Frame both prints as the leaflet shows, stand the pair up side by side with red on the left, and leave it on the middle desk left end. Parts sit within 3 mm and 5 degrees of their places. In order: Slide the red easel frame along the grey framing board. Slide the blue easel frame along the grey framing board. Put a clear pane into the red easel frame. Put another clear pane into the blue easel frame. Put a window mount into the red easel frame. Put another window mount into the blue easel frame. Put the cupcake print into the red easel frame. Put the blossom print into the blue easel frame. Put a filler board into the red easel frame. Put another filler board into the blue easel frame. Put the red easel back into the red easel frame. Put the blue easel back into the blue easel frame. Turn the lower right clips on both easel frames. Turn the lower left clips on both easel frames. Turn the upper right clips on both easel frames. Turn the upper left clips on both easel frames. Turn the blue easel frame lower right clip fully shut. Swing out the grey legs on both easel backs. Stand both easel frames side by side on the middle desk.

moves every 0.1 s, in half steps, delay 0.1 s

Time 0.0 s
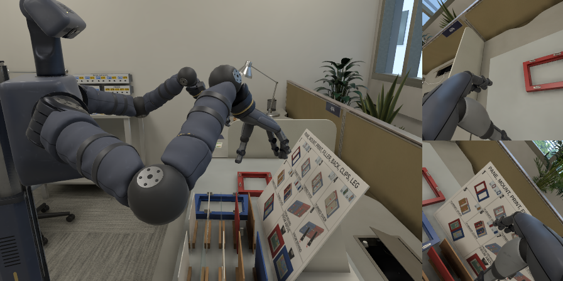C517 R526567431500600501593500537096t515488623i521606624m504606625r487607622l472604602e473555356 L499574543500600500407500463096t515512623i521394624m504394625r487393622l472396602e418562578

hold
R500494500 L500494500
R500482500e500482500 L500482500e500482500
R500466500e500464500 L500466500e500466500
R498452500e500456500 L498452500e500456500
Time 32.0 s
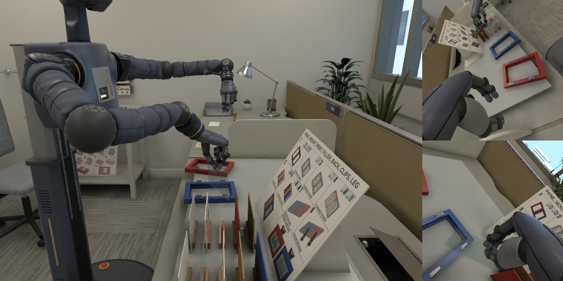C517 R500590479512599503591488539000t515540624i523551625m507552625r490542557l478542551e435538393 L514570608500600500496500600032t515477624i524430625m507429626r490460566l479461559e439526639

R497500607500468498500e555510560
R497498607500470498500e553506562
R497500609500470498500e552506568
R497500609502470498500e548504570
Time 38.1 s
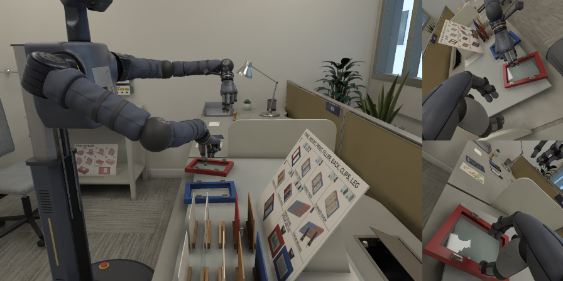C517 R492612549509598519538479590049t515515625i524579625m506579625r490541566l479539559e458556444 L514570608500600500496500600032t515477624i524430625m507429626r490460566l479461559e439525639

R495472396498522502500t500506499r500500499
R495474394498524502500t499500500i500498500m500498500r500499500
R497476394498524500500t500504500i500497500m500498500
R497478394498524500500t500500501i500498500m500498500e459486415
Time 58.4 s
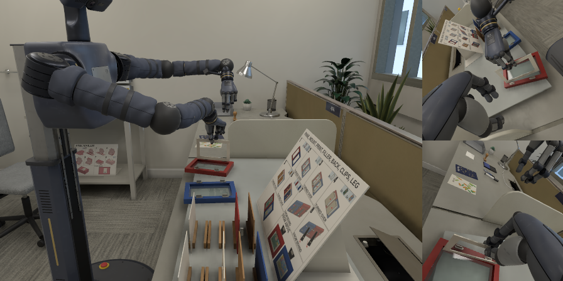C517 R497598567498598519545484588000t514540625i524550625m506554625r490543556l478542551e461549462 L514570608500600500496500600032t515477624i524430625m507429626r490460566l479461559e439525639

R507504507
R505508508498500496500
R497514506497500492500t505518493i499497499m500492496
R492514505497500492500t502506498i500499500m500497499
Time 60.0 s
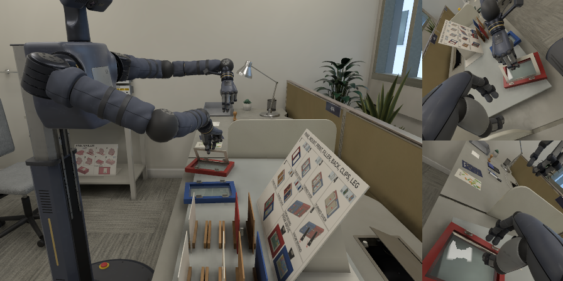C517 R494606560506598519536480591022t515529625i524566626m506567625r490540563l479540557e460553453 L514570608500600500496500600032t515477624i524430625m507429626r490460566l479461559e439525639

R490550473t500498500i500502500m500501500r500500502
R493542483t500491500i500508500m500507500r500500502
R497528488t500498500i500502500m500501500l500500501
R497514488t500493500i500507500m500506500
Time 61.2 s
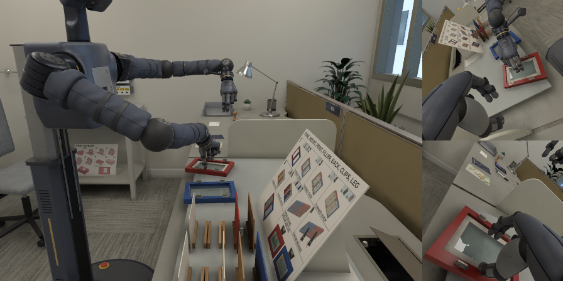C517 R492617556506598519532480593052t515512625i524579626m507579626r490540566l478539560e457557451 L514570608500600500496500600032t515477624i524430625m507429626r490460566l479461559e439525639

hold
hold
hold
R502496474500506500500t500501500i500499500m500499500
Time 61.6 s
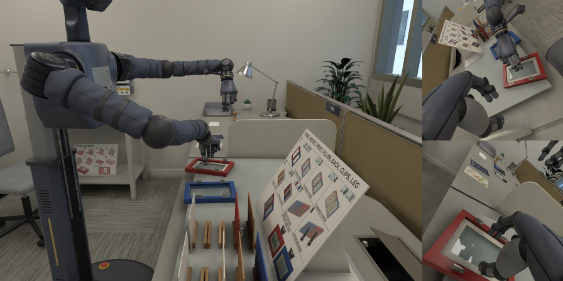C517 R492614557507598520532479593050t515514625i524579626m507579626r490540566l478539560e458555450 L514570608500600500496500600032t515477624i524430625m507429626r490460566l479461559e439525639

R503492444498512500500
R503488415498518500500t500506499i500497499m500497499r500500499
R502486402498520502500t500503500i500498500m500498500r500500499
R503486393498522502500t500506499i500497499m500497499
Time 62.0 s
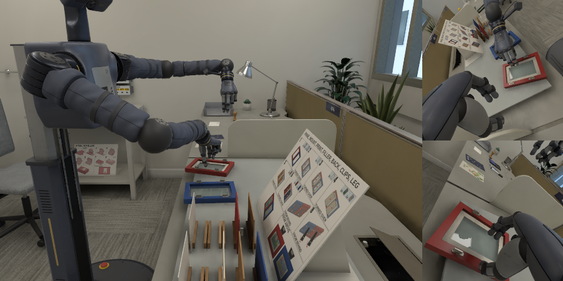C517 R493613546508598518539480590048t515515624i524578625m506578625r490540566l478539560e456557440 L514570608500600500496500600032t515477624i524430625m507429626r490460566l479461559e439525639

R503486391498524502500t500501500i500499500m500499500r500500501
R503486391498524502500t500505500i500497500m500497500r500501500
R503486391496524502500t499500501i500499501m500499501r500500501e461488417
R505486391496524502500t500505500i500498500m500498500r500500499l501500499e461482421
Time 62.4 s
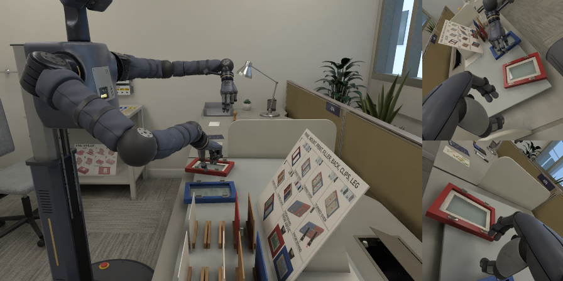C517 R494610523510598516554481582041t516519624i524575625m506575625r490540566l478539560e449558421 L514570608500600500496500600032t515477624i524430625m507429626r490460566l479461559e439525639

R505486391498524502500t499500500m500499500r500499500l501500500e456480423
R505488391498524502500i500499500
R505486391496522502500t500499500i500501500
R503486391496522502500t500505499i500498500m500498499r500501500
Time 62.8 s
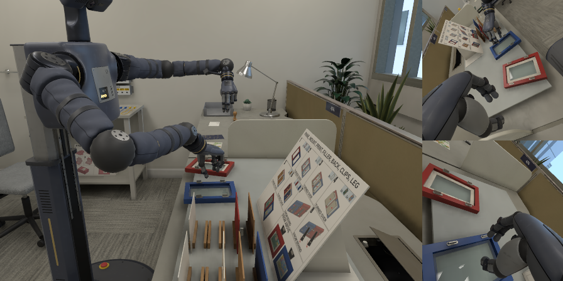C517 R495607500511599512568483571037t515522624i524573625m506573625r490540566l479539559e439554404 L514570608500600500496500600032t515477624i524430625m507429626r490460566l479461559e439525639

R503486391498524502500t500502500i500497500m500498500
R505488391498524502500t500505500m500498500
R505486391498524502500t500500501i500498500m500498500
R505486391498524502500t500504500i500498500m500498500e448462454
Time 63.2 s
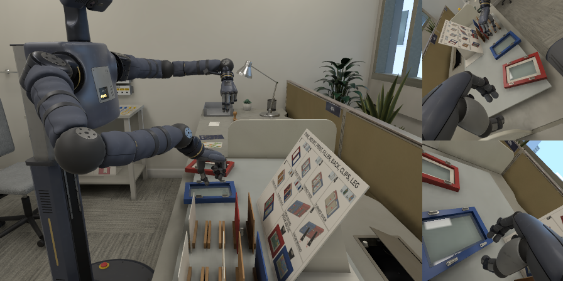C517 R496604476512599509579486559032t515524624i524571625m506572625r490540566l479539559e427548391 L514570608500600500496500600032t515477624i524430625m507429626r490460566l479461559e439525639

R503486393498524502500t500499500i500498500m500498500
R505486391498524502500t500505499i500498500m500498500
R505486391498524504500t500499500i500498500m500498500
R505486391498524504500t500505499
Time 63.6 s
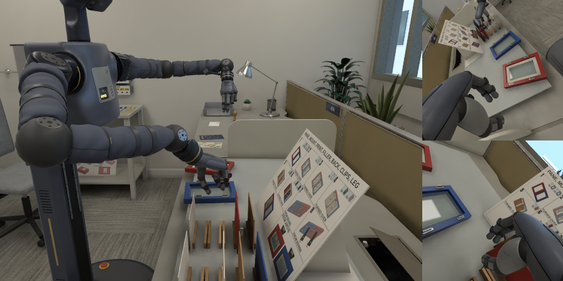C517 R497601453511599506589487544028t515526624i523569625m506569625r490541566l479539560e416541382 L514570608500600500496500600032t515477624i524430625m507429626r490460566l479461559e439525639

R505486391498524502500t500499500i500498500m500498500
R505486391498524502500t500504499
R505486391498524502500t500500501i500498500m500498500
R505486391500524502500t500503500
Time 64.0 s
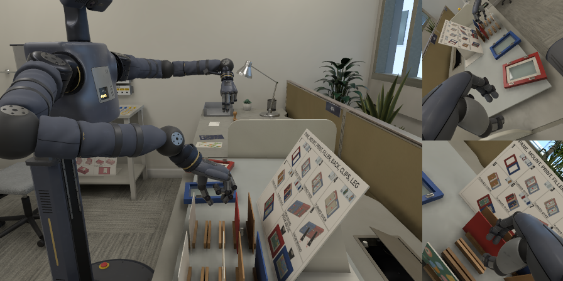C517 R499598430510599503596490528024t515528624i523567625m506567625r490541566l479539559e406535377 L514570608500600500496500600032t515477624i524430625m507429626r490460566l479461559e439525639

R505486389500524502500t500500501i500498500m500498500
R505488389498524502500t500504499i500497499m500498499
R505492391498524504500t500500501i500498500m500498500e481478493
R506500397500522504500t500504499i500498500m500498500
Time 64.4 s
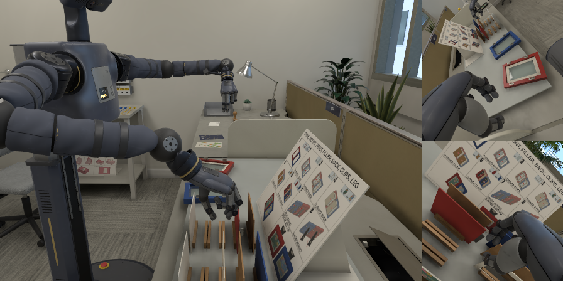C517 R500595406509600501599491510019t515530624i523565625m506565625r490541566l479539559e399530375 L514570608500600500496500600032t515477624i524430625m507429626r490460566l479461559e439525639

R504506405500520502500t500499501
R502510426498514500500t500505499i500498500m500498500
R502510446t500498500i500500501m500499500
R502508472
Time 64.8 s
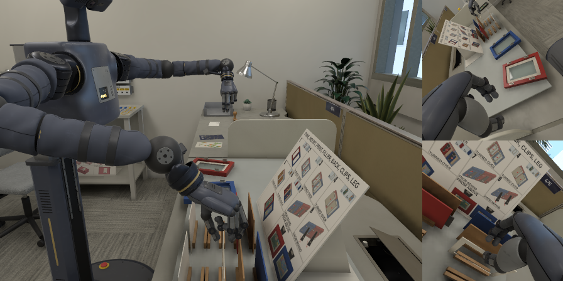C517 R501596387507600500600493496016t515532624i523562625m506563625r490541566l479539560e397528374 L514570608500600500496500600032t515477624i524430625m507429626r490460566l479461559e439525639

R501504492500500500500i500501500
R500500500
hold
R498502500
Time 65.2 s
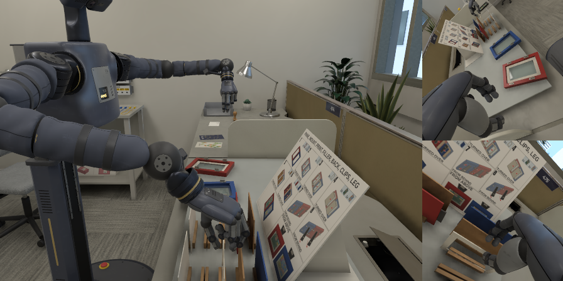C517 R501597383507600500600493496017t515531624i523563625m506562625r490541566l479539560e397528374 L514570608500600500496500600032t515477624i524430625m507429626r490460566l479461559e439525639

R498514502
R496526502500502502500
R498530502
R498526500
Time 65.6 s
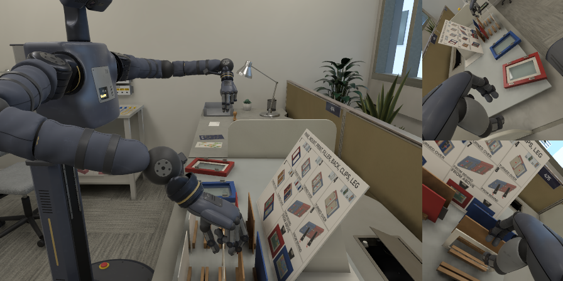C517 R500601383506600500600494495017t515531624i523563625m506562625r490541566l479539560e398529374 L514570608500600500496500600032t515477624i524430625m507429626r490460566l479461559e439525639

R500516500
hold
hold
Rt500503500i500496500m500497500
Rt500504500i500495500m500496500
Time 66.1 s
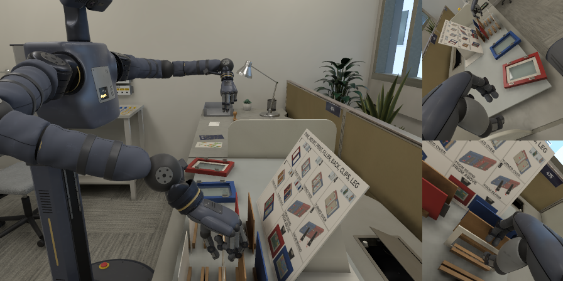C517 R500604383506600500600494495017t515530624i523563625m506562625r490541566l479539560e398530375 L514570608500600500496500600032t515477624i524430625m507429626r490460566l479461559e439525639

Ri500495500
Rt500504500i500495500m500496500
Ri500495500m500496500
Rt500503501i500495500m500496501
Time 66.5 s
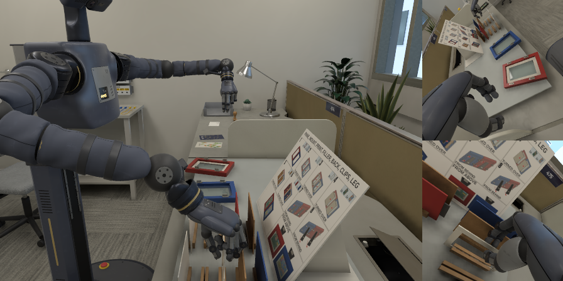C517 R500604383506600500600494495008t515534624i524558625m506558625r490541566l479539560e398530375 L514570608500600500496500600032t515477624i524430625m507429626r490460566l479461559e439525639

Rt500503501i500494500m500496501
Rt500504500m500495500
R500496500t500506500
R500474500t500506498i499497499m500498499
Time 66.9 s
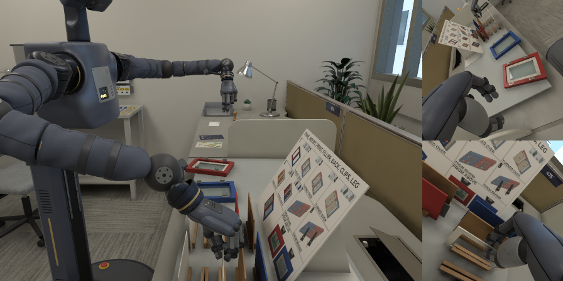C517 R500604383506600500600494495000t515537625i524552626m506553626r490541566l479539560e398530375 L514570608500600500496500600032t515477624i524430625m507429626r490460566l479461559e439525639

R500450502500498500500t501514495i498494497m499496497r500500498l500500498
R499432510500492498500t502520491i497490495m499492495r500500497
R498428522500486498500t502520491i497490495l500500497
R497420538500478498500t502520492i497489496m499490495r500500497
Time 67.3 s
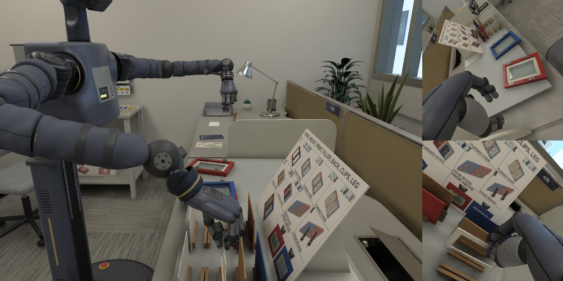C517 R500595384507600500600493497000t515540624i523552626m506553625r490540564l479540558e396527374 L514570608500600500496500600032t515477624i524430625m507429626r490460566l479461559e439525639

R496416554502468500500r500500497l501500498
R491418567502464500500l501501498
R482430578502464498500r500500497l501501498
R473450588502464498500
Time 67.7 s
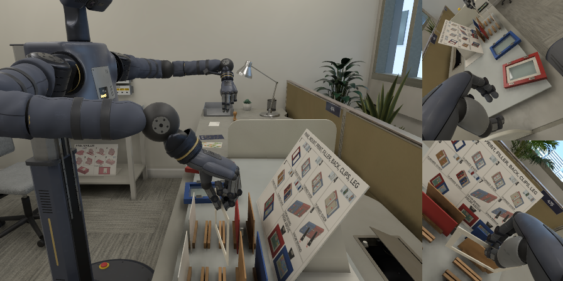C517 R499577395507600502598492518000t515540624i523551626m505552625r491540561l479540555e394524373 L514570608500600500496500600032t515477624i524430625m507429626r490460566l479461559e439525639

R466466593504464500500i498489495m501492496r500500497l500500498
R462482597504464500500
R460492598504464500500r499501498l499500498
R460500600502464500500e508496499
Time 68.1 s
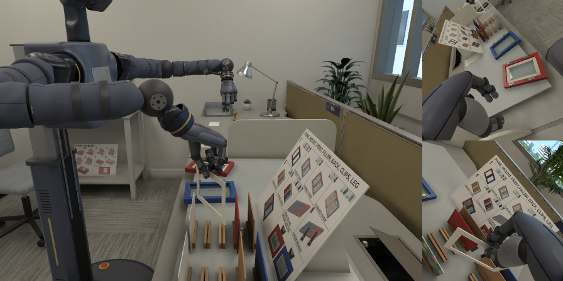C517 R492569414508600505590491543000t515540624i523551625m506552625r491540558l479540553e393523373 L514570608500600500496500600032t515477624i524430625m507429626r490460566l479461559e439525639

R464502601502464500500
R474500604504464500500r500501499l500501499
R487500605504464500500
R505500606504464500500
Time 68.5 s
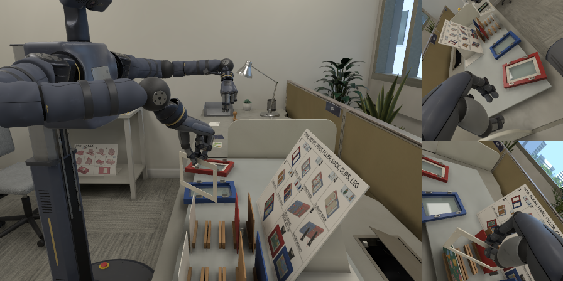C517 R485569436507599508575489565000t515540624i523551625m507552625r490541557l478541552e397523373 L514570608500600500496500600032t515477624i524430625m507429626r490460566l479461559e439525639

R517502605504464500500r500501499
R529502604504464500500
R536502601502464500500e606520545
R538506601502464500500
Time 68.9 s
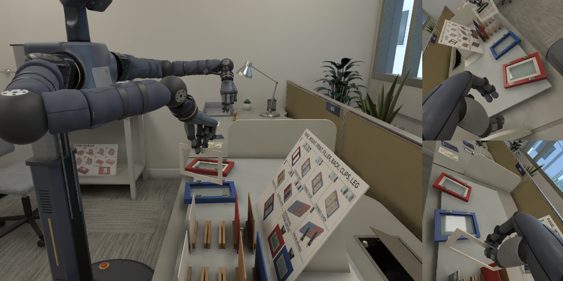C517 R487570458504599512556487582000t515540624i523551625m507552625r490542556l478541551e415529379 L514570608500600500496500600032t515477624i524430625m507429626r490460566l479461559e439525639

R534514602502464500500
R526528598504464500500
R520542595504464500500
R511558587502464500500
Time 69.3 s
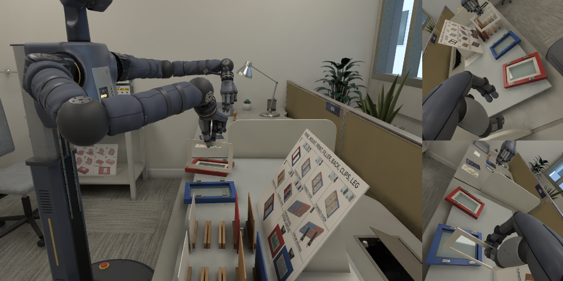C517 R494573480500599515532486594000t515540624i523551625m507552625r490543556l478541551e436535392 L514570608500600500496500600032t515477624i524430625m507429626r490460566l479461559e439525639

R505566582502466500500
R500568574502468500500e542540567
R497564566502472500500e535534563
R498552552502482500500e522528548
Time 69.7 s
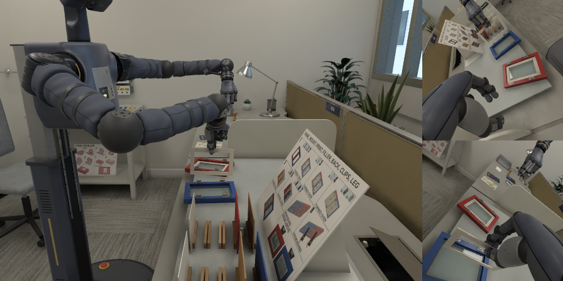C517 R495586498495599515507485599000t515540624i523551625m507552625r490543556l478541551e447544407 L514570608500600500496500600032t515477624i524430625m507429626r490460566l479461559e439525639

R499538536e513520531
R499520518
hold
hold
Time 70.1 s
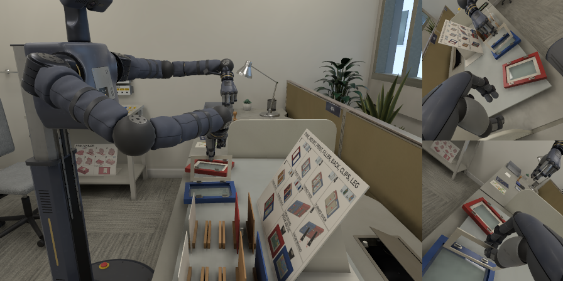C517 R495595507494599516499484599000t515540624i523551625m507552625r490543556l478541551e451548415 L514570608500600500496500600032t515477624i524430625m507429626r490460566l479461559e439525639

hold
Rt504520492i498490496m499491495
hold
R498506498502500500500
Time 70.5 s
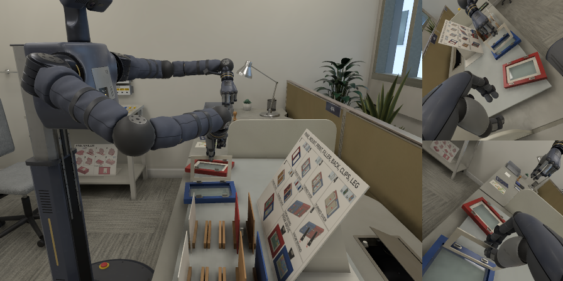C517 R495595507494599516499484599000t515540624i524551625m507552625r490543556l478541551e451548415 L514570608500600500496500600032t515477624i524430625m507429626r490460566l479461559e439525639

R496516498506504502500
R494522498508506503500
R496522498508506503500
R500516502506504502500
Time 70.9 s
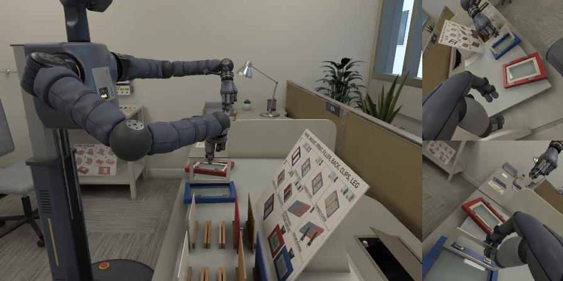C517 R494598506493598520502480598000t516540624i525551626m507552625r490543556l478541551e449551414 L514570608500600500496500600032t515477624i524430625m507429626r490460566l479461559e439525639

R505506508
R503504512502500498500
R495512508500500494500
R490516503499500492500t501510497i498495498m499495498
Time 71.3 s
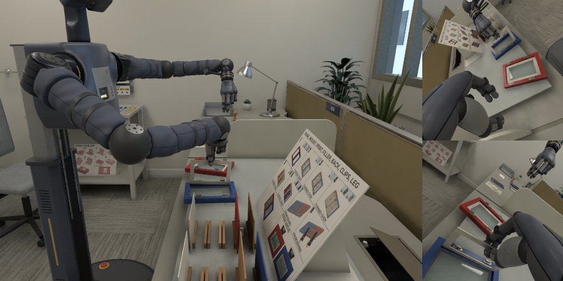C517 R495600508494597523503478597000t516540624i525551626m507552625r490543556l478541551e448553415 L514570608500600500496500600032t515477624i524430625m507429626r490460566l479461559e439525639

R492510501501502492500t499500500i500499500m500499500
R496506500t500498500i500502500m500502500
Rt500498500i500503500m500503500
Rt500501500i500501500m500501500
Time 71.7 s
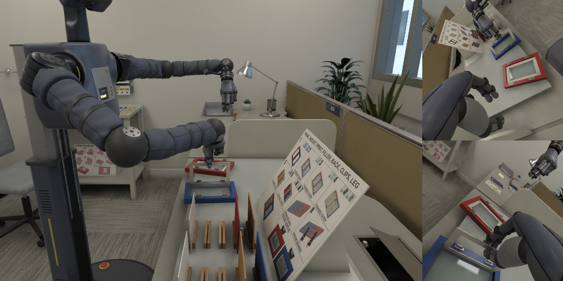C517 R494602508499597523503477597000t515537625i525552626m507553625r490543556l478541551e446554413 L514570608500600500496500600032t515477624i524430625m507429626r490460566l479461559e439525639

Rt500499500i500501500m500501500
R500500494498498500500t500493500i500509500m500508500r500499502l500500501
R499500484t500488500i500515501m500512500r500497503l501499504
R500506472500496498500t500494500i499508500m499507500r500498506l500499503
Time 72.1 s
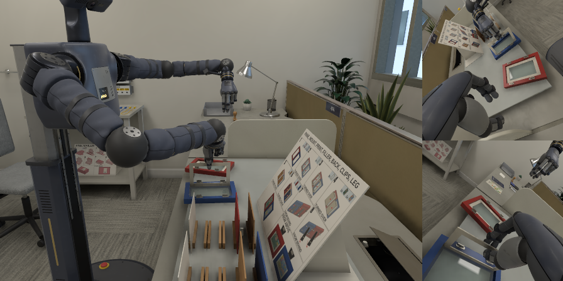C517 R493602508498598522502478598008t516534625i525557626m507558625r490542557l478541552e446554413 L514570608500600500496500600032t515477624i524430625m507429626r490460566l479461559e439525639

R501514458500496498500t500491500i499509500m499509500r500499504l501497504
R500526450498496498500t500496500i499503499m499504500r500500503l501498503
R500534450498496498500t500494499i500507499m500508500r500500502l501499503
R501544458500496498500m500504500r500500502e485508489
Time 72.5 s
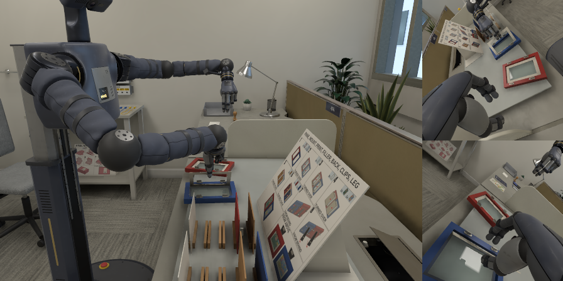C517 R494606499499598521499479598028t515525625i524567626m506568625r490540562l479539556e443555410 L514570608500600500496500600032t515477624i524430625m507429626r490460566l479461559e439525639

R501550466t500495500i500507500m500506500r500500502l500500502e486512495
R500546476t500494500i500506500m500505500r500500502
R499534488t500494500i500506500m500506500r500500502l500500502
R499520492t500494500i500505500m500506500r500500502
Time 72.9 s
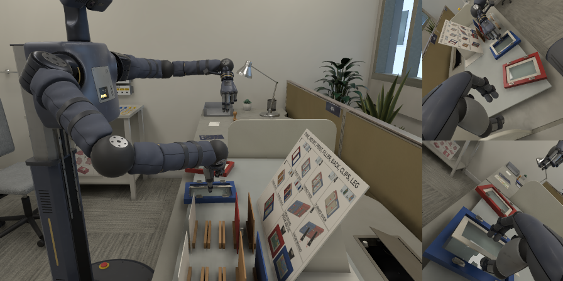C517 R494616492499598522498478598040t515519624i524575625m506574625r490540564l479539559e440558408 L514570608500600500496500600032t515477624i524430625m507429626r490460566l479461559e439525639

R499510490
R501504492i500502500
R500502506
R499502518
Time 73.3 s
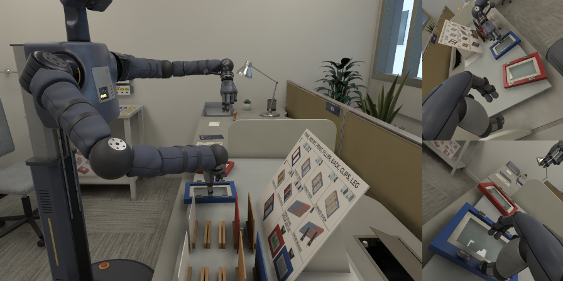C517 R494618491499598522498478598050t515514624i524579625m506579625r490540566l479539560e439559408 L514570608500600500496500600032t515477624i524430625m507429626r490460566l479461559e439525639

R500502522
R499492516
R499478510
R500474504
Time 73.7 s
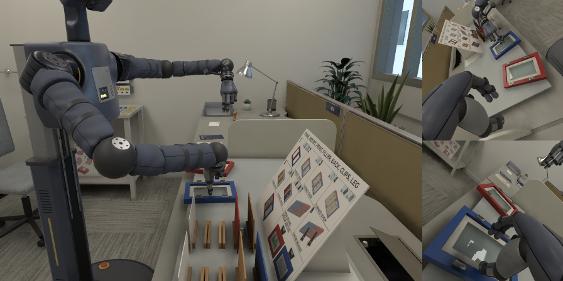C517 R494617495499598521498479598050t515514624i524579625m506580625r490540566l479539560e440560410 L514570608500600500496500600032t515477624i524430625m507429626r490460566l479461559e439525639

R500484500
hold
hold
hold
R497490486498512500500t500501500i500499500m500499500
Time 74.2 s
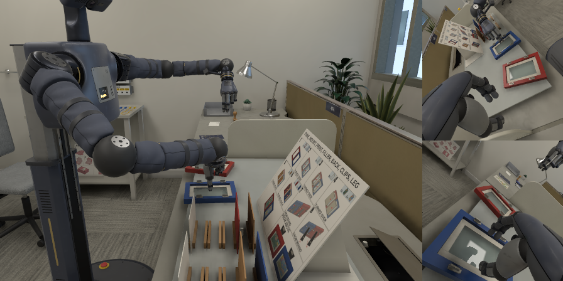C517 R494614495499598521498479598050t515514624i524579625m506580625r490540566l479539560e440558409 L514570608500600500496500600032t515477624i524430625m507429626r490460566l479461559e439525639

R494480472498524500500i499500500
R491472465498532500500t500507500i500497500m500497500r500500499l500500499
R489470463498536500500t500503500i500497500m500497500r499500500l501500500e468466446
R489470463498538500500t500506499m500497499r500500499
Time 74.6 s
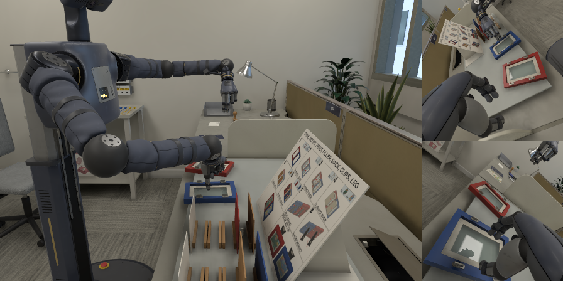C517 R493611490502598520512480597048t515516624i523578625m506578625r490540566l479539560e436555402 L514570608500600500496500600032t515477624i524430625m507429626r490460566l479461559e439525639

R489472461498538500500t500501500i500497500m500497500r500500501
R489474461498536500500t500505500m500497500r501500500
R489474459498536502500t500500501i500497500
R490476457498538502500t500505500i500497500m500498500r500500499
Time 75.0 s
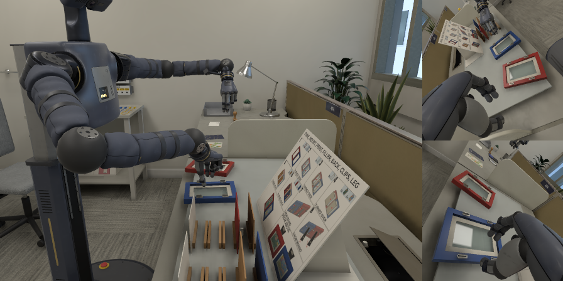C517 R491604482508598517538482591039t515520624i524575625m506575625r490540566l479539560e429548392 L514570608500600500496500600032t515477624i524430625m507429626r490460566l479461559e439525639

R490478457498538502500t499500500m500498500r499500500
R488482457498538502500t500506499i500498500m500497500
R488484455498536502500t499500500i500498500
R490486455498536502500t500505499
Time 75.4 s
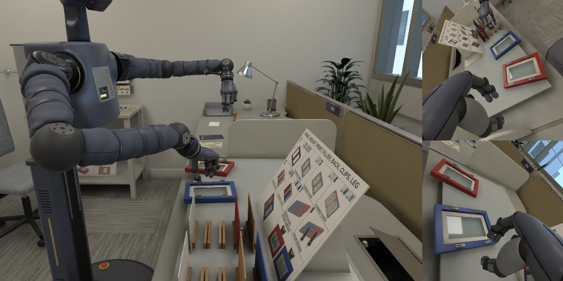C517 R489600472511599513562483577033t515523624i524572625m506572625r490540566l479539560e420545386 L514570608500600500496500600032t515477624i524430625m507429626r490460566l479461559e439525639

R490488453498538502500t500499500i500498500m500498500
R488490453498538502500t501505499i500498499m500497499l500500499
R490490453498538502500t500500501i500498500m500498500l500501500
R490492453498538502500t500504500i500498500m500498500
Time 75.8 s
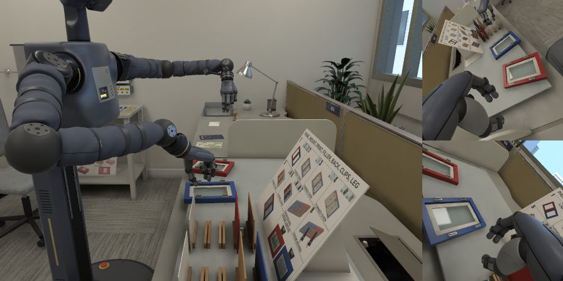C517 R487597462512599509580485558028t515526624i524569625m506569625r490540566l479539560e411544382 L514570608500600500496500600032t515477624i524430625m507429626r490460566l479461559e439525639

R490494453498538502500t500500501m500498501l500500501
R490494453498536502500t500503499m500499500l500499500
R488494453498536502500t501508498i500496499m500496499r500501498l500500498
R488496453500536502500t500502499i500499500m500499499r501500500l500500499
